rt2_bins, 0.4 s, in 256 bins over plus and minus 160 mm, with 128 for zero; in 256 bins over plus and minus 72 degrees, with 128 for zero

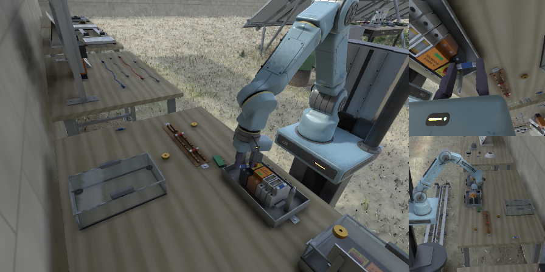R 595 90 105, 15 4 -99, 96 -25 13, 36. Base. Camera 954 437 524, -46 -69 -56, -85 53 5

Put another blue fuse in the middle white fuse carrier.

0 93 179 128 124 139 148 160 128 128 128
